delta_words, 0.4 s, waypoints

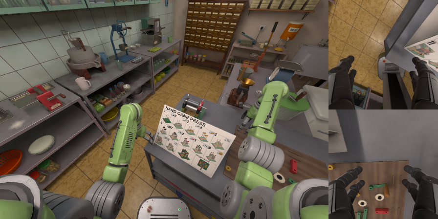R 489 546 397, -1 100 1, 58 0 81, 94, tips 18 -55 146, 18 55 146, -18 54 147, -18 -54 147. L -145 608 323, 0 100 0, 100 0 -1, 126, tips 18 74 147, 18 -74 147, -18 -74 147, -18 74 147. Base. Camera 696, 0 72 69, 100 0 0

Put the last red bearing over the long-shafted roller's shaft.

R right 121 down 45 near 101 cw 2 tipright 1 close 1t500500500i500500500m500500500r500500500 L right 0 tipaway 0 B500500500
